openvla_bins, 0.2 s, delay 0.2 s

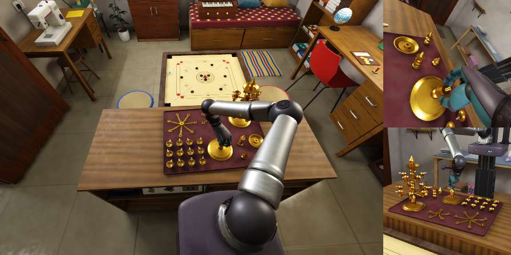R 173 75 955, -1 58 82, 70 58 -41, 33, tips 16 23 124, 23 71 125, 6 71 125, -10 39 64, -22 40 58. Base. Head -6 54. Camera 1714, 0 -58 -81

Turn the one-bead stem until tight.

128 128 128 128 79 60 88 128 128 128 128 128 128 128 128 128 128 129 128 128 128 128 128 128 128 128 128
